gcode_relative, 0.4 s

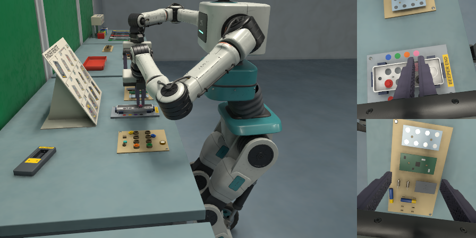R 401 -279 880, 1 0 -100, 100 6 1, 98. L 382 -25 843, 4 -54 -84, -100 -6 0, 8. Base. Camera 334 1197 1252, -8 -93 -37, -100 8 2

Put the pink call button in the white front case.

T2 G91 G1 X-0.1 Y0.2 Z-7.6
